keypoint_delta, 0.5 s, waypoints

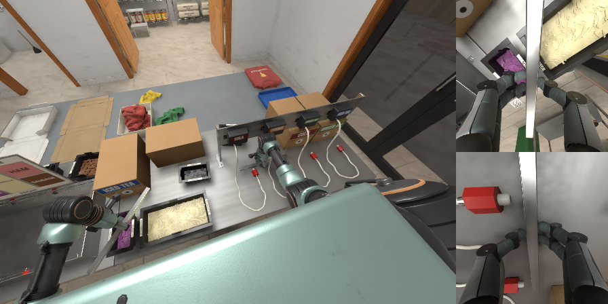R 197 812 463, 4 100 4, -31 -3 95, 19, tips 0 -18 146, 12 18 147, -12 17 147. L -411 649 96, 1 100 0, 93 -1 -37, 14, tips 0 16 145, 12 -16 146, -12 -15 146. Base. Camera 1689, 0 83 55, 100 0 0

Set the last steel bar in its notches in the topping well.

R498501498492499518503500483t500517493i500487495m500485494 L500500500488499506513499496t500479490i500516494m500516493 B500500500
